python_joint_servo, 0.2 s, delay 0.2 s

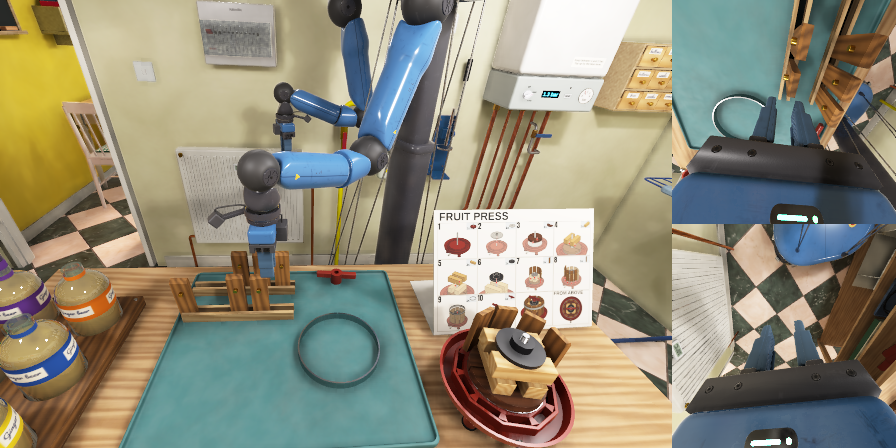R joints 14 -22 133 0 -111 -14, 285 -267 183, 0 0 -100, 0 100 0, 30. L joints 22 20 84 0 -105 138, 523 391 171, -1 -1 -100, -35 -94 1, 24. Torso joints 813. Base. Camera 625 925 617, -37 -76 -53, -91 41 5
right.servo_j([0.246, -0.376, 2.318, -0.001, -1.943, -0.246])
right.gripper.move(0.030)
left.servo_j([0.378, 0.357, 1.469, 0.003, -1.833, 2.411])
left.gripper.move(0.024)
torso.move(0.813)
base.move(0.000, 0.000, 0.000)

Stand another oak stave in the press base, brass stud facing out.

left.servo_j([0.333, 0.390, 1.383, 0.008, -1.775, 2.458])
